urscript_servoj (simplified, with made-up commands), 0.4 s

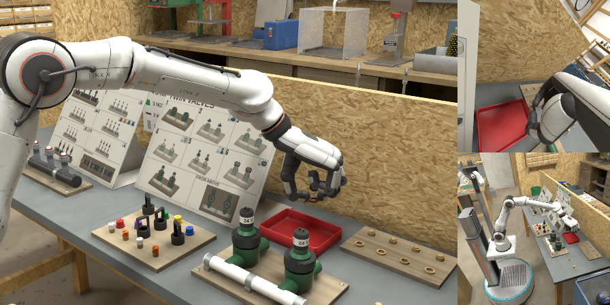R joints 3 21 88 -47 47 43, 760 -102 108, 6 -3 -100, 79 -61 7, 4, tips 24 48 154, 25 84 156, 9 62 97, -14 58 86, -30 57 78. Torso joints 352. Base. Camera 7 -723 581, 59 73 -35, 77 -63 0
servoj([0.0510, 0.3739, 1.5291, -0.8131, 0.8262, 0.7468])
rq_move(248)
set_thumb([0.024, 0.048, 0.154])
set_index([0.025, 0.084, 0.156])
set_middle([0.009, 0.062, 0.097])
set_ring([-0.014, 0.058, 0.086])
set_little([-0.030, 0.057, 0.078])
set_torso([0.352])
set_base([0.000, 0.000, 0.0000])

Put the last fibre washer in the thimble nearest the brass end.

servoj([-0.0264, 0.1407, 1.7690, -0.7112, 0.7675, 0.6054])
rq_move(253)
set_thumb([0.024, 0.049, 0.153])
set_index([0.025, 0.082, 0.155])
set_little([-0.029, 0.057, 0.078])
set_base([0.000, 0.000, -0.0001])
